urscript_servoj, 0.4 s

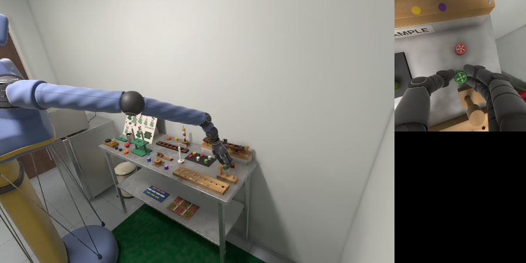R joints 80 40 -120 39 -44 12 -169, 993 -696 905, 28 -13 -95, -1 -99 14, 18, tips 0 -22 176, 15 15 176, -15 23 178. Torso joints 908. Base. Camera 197 -1514 1702, 53 73 -43, 79 -61 -8
servoj([1.4006, 0.6904, -2.0946, 0.6765, -0.7699, 0.2054, -2.9437])
rq_move(224)
set_thumb([0.000, -0.022, 0.176])
set_index([0.015, 0.015, 0.176])
set_middle([-0.015, 0.023, 0.178])
set_torso([0.908])
set_base([0.000, 0.000, 0.0000])

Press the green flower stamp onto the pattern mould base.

servoj([1.5309, 0.8286, -2.0706, 1.0035, -0.8693, 0.0416, -2.8296])
rq_move(250)
set_thumb([0.000, -0.015, 0.174])
set_index([0.015, 0.014, 0.176])
set_middle([-0.015, 0.013, 0.176])
